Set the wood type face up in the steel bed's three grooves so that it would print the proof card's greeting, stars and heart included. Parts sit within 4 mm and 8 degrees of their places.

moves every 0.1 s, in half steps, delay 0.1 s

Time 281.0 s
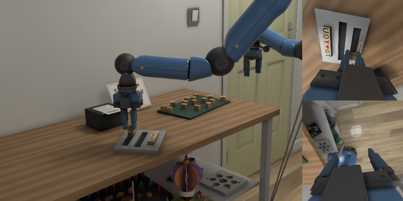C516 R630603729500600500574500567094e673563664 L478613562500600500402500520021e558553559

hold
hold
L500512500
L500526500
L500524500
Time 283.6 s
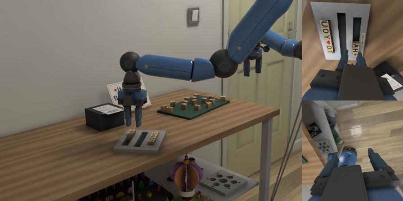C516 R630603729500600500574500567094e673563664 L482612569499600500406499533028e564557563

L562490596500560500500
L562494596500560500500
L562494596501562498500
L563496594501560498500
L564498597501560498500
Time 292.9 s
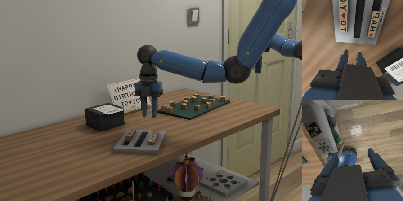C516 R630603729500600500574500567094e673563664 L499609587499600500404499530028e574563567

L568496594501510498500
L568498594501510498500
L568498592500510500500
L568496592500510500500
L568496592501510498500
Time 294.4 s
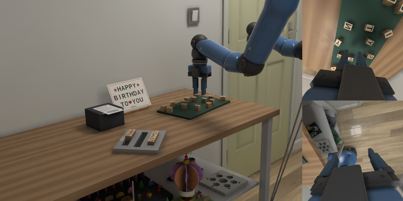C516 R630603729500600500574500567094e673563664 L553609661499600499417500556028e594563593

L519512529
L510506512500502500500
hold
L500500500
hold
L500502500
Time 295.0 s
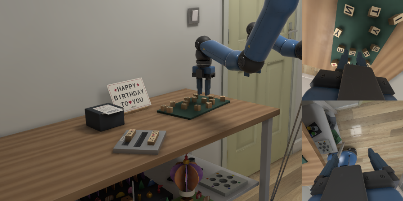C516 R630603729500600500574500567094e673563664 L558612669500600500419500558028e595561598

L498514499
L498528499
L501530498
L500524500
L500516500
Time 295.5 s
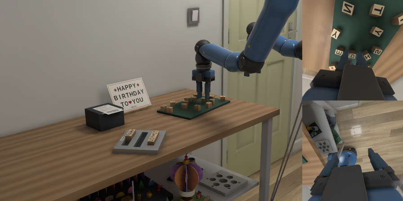C516 R630603729500600500574500567094e673563664 L558617669500600500419500558028e595561597

L500508500502500501472
hold
L501500498500500500500
hold
L500500500
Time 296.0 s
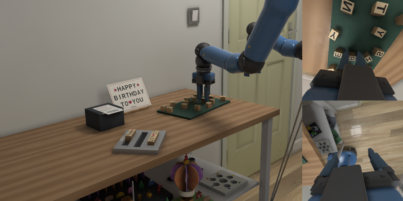C516 R630603729500600500574500567094e673563664 L558619668500600500419500558022e595561597

hold
L500498500
L500486500
L500472500
L500462500
L498460495
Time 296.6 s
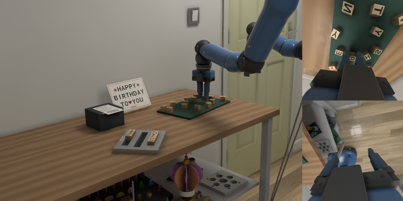C516 R630603729500600500574500567094e673563664 L558615669500600500419500558021e595561597

L480466469500496500500
L458474440500492500500
L443482419498492499500
L434488407498490499500
L430492401500490500500
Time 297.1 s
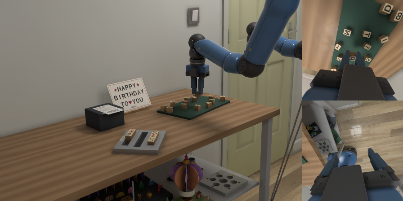C516 R630603729500600500574500567094e673563664 L550608657500600500416500555021e593564591

L432496402500490500500
L431498404498490499500
L431500404497490501500
L432500402499488502500
L432500402500488500500
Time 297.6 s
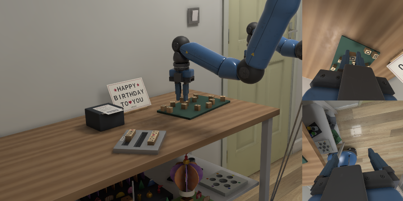C516 R630603729500600500574500567094e673563664 L529607627500600500411500545021e589567579

L431500404500490500500
L431500404499490502500
L431498404497490501500
L429498403498490499500
L429500403500490500500
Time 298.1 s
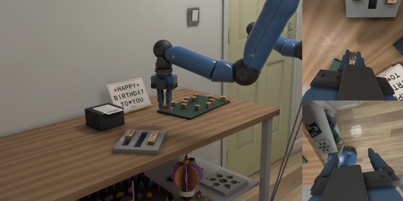C516 R630603729500600500574500567094e673563664 L512607603500600500407500537021e583566571

L431500404499490502500
L431500404499490502500
L431502404499490502500
L434506403497490501500
L433510405498490499500
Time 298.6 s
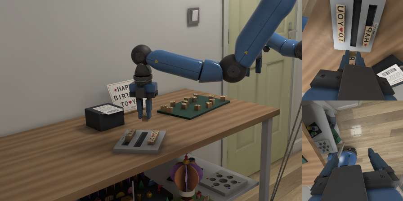C516 R630603729500600500574500567094e673563664 L490607573500600500404500527021e570561564

L439516417500490500500
L451518432499492502500
L466518453499494502500
L479514471499496502500
L490508486
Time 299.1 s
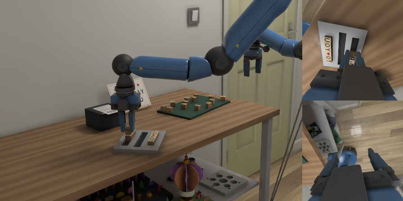C516 R630603729500600500574500567094e673563664 L477612555500600500402500519021e558553556

hold
hold
hold
hold
L501512503
L501524503
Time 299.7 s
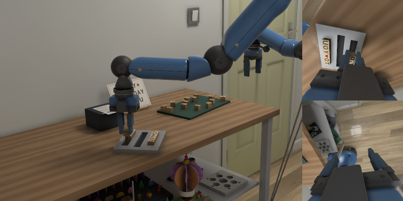C516 R630603729500600500574500567094e673563664 L476613554500600500402500519021e557552555

L501524503
L500518500
L500516500
L500514500
L501510503
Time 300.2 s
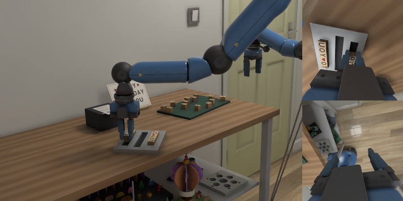C516 R630603729500600500574500567094e673563664 L476619554500600500402500519021e556552556

L502506507
hold
hold
hold
L500500500500500500510
L500500500500500500507
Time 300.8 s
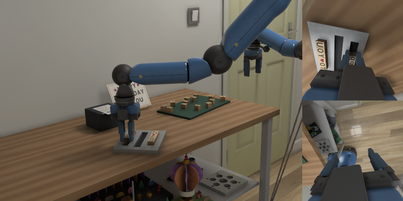C516 R630603729500600500574500567094e673563664 L477620555500600500402500519021e556552556

hold
hold
L500488500
L500470500
L510460514500502500500
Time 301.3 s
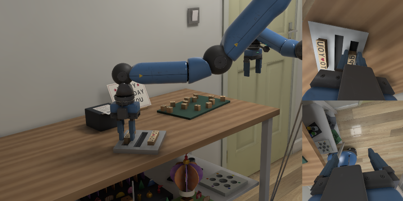C516 R630603729500600500574500567094e673563664 L476618555500600500402500519028e556552556

L527460542500508500500
L540468570500514500500
L548476588501516498500
L552484594501516498500
L555490598500518500500
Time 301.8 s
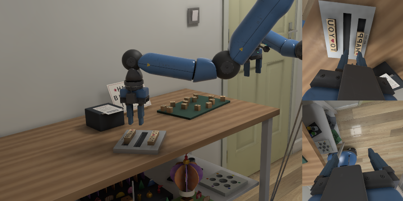C516 R630603729500600500574500567094e673563664 L486610571500600500404500529028e564557562

L555494598500518500500
L553494597501516498500
L553496597501516498500
L556498596500518500500
L555496598502518501500
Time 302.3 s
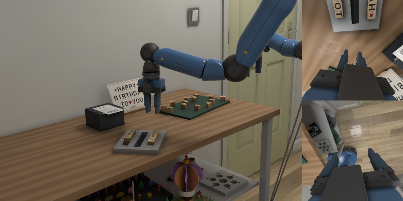C516 R630603729500600500574500567094e673563664 L501608598500600499410500544028e574562571

L555496598503516499500
L555496598501518498500
L553498597500518500500
L553498597500518500500
L553498597501516498500
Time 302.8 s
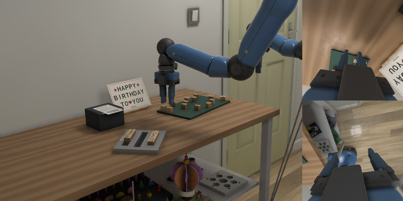C516 R630603729500600500574500567094e673563664 L516607626499600499419500559028e581563580

L553500597503516499500
L553504597502518501500
L552508590500516500500
L546514577500514500500
L533516559503512499500
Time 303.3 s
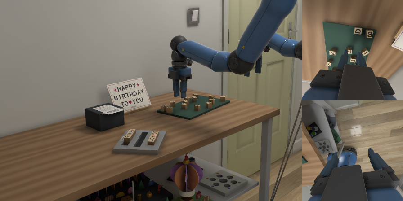C516 R630603729500600500574500567094e673563664 L531609652500600499429500571028e584560591

L521516540503508499500
L511510521
hold
L500500500500500500500
hold
hold
